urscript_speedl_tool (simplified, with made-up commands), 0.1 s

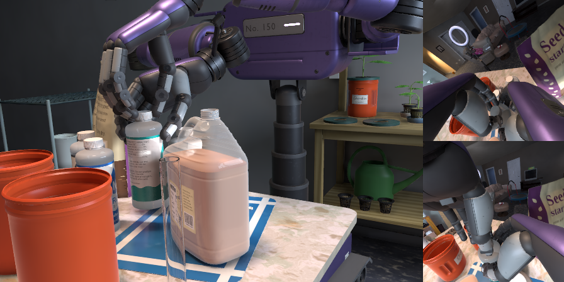R -156 158 882, -20 68 -71, -96 0 27, 72, tips 27 33 218, 36 132 219, 7 131 219, -22 125 213, -48 129 191. L -159 106 876, 1 100 -1, 97 -1 22, 31, tips 26 -53 217, 37 -111 219, 7 -110 219, -21 -106 213, -48 -109 191. Camera 386, -1 21 98, 100 4 0

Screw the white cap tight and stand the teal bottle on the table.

right: speedl(in_tool([0.004, 0.002, 0.001, 0.00, 0.00, 0.00]), a=5)
right: rq_move(168)
right: set_thumb([0.000, 0.000, 0.000])
right: set_index([0.000, 0.000, 0.000])
right: set_middle([0.000, 0.000, 0.000])
right: set_ring([0.000, 0.000, 0.000])
right: set_little([0.000, 0.000, 0.000])
left: speedl(in_tool([-0.003, 0.005, -0.004, 0.02, 0.00, 0.93]), a=5)
left: rq_move(231)
left: set_thumb([0.000, 0.000, 0.000])
left: set_index([0.000, 0.000, 0.000])
left: set_middle([0.000, 0.000, 0.000])
left: set_ring([0.000, 0.000, 0.000])
left: set_little([0.000, 0.000, 0.000])
